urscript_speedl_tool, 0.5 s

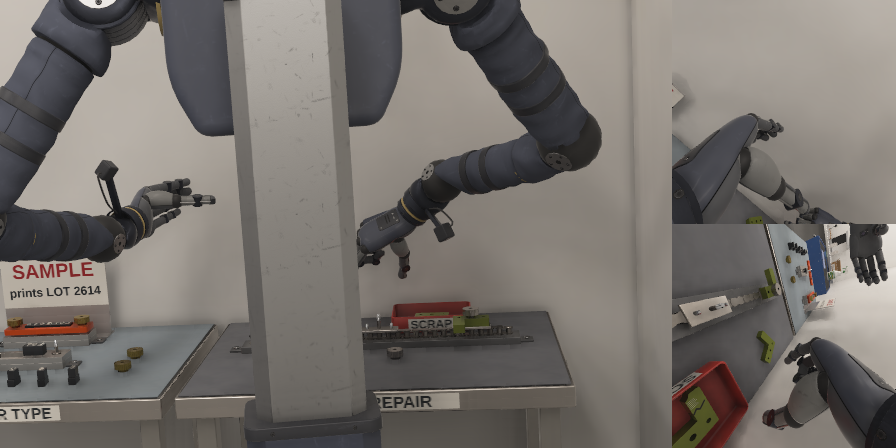R 47 433 1966, -8 84 53, -99 0 -16, 51, tips 15 2 125, 15 92 125, 6 44 74, -10 41 66, -22 40 59. L -252 250 1864, 89 -6 45, 45 11 -88, 96, tips 15 12 123, 21 -106 124, 4 -106 125, -13 -107 122, -28 -104 102. Camera 527, -1 17 99, 100 6 0

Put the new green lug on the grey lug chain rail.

speedl(in_tool([-0.020, 0.168, 0.066, -0.29, 0.03, -0.47]), a=5) # right
rq_move(119) # right
set_thumb([0.000, 0.000, 0.000]) # right
set_index([0.000, 0.000, 0.000]) # right
set_middle([0.000, 0.000, 0.000]) # right
set_ring([0.000, 0.000, 0.000]) # right
set_little([0.002, -0.002, 0.001]) # right
speedl(in_tool([0.000, 0.000, 0.000, 0.00, 0.00, 0.00]), a=5) # left
rq_move(0) # left
set_thumb([0.000, 0.000, 0.000]) # left
set_index([0.000, 0.000, 0.000]) # left
set_middle([0.000, 0.000, 0.000]) # left
set_ring([0.000, 0.000, 0.000]) # left
set_little([0.000, 0.000, 0.000]) # left
